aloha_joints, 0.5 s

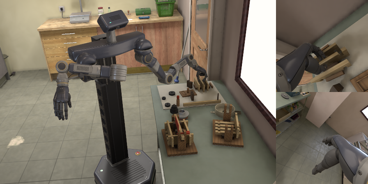R joints -11 106 65 121 -80 -96 -78, 322 -439 1151, 0 0 -100, 85 -53 0, 96, tips 15 -12 123, 21 106 124, 4 106 125, -13 107 122, -28 104 102. L joints 95 43 9 57 18 -71 -43, 71 781 859, 0 0 -100, -47 -88 0, 21, tips 15 -29 125, 24 -64 126, 7 -64 125, -10 -40 66, -22 -39 59. Torso joints 608. Base. Camera 1590 -725 1908, -76 44 -48, 53 85 -7
[1.651, 0.755, 0.163, 0.990, 0.318, -1.243, -0.746, 0.22, 0.015, -0.029, 0.125, 0.024, -0.064, 0.126, 0.007, -0.064, 0.125, -0.010, -0.040, 0.066, -0.022, -0.039, 0.059, -0.193, 1.849, 1.131, 2.109, -1.393, -1.682, -1.362, 1.00, 0.015, -0.012, 0.123, 0.021, 0.106, 0.124, 0.004, 0.106, 0.125, -0.013, 0.107, 0.122, -0.028, 0.104, 0.102, 0.608, 0.000, 0.000, 0.000]

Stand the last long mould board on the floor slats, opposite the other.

[1.650, 0.752, 0.164, 0.984, 0.318, -1.236, -0.748, 0.11, 0.015, -0.035, 0.125, 0.024, -0.058, 0.126, 0.007, -0.060, 0.125, -0.010, -0.040, 0.066, -0.021, -0.039, 0.059, -0.195, 1.849, 1.129, 2.110, -1.394, -1.682, -1.361, 1.00, 0.015, -0.012, 0.123, 0.021, 0.106, 0.124, 0.004, 0.106, 0.125, -0.013, 0.107, 0.122, -0.028, 0.104, 0.102, 0.608, 0.000, 0.000, 0.000]
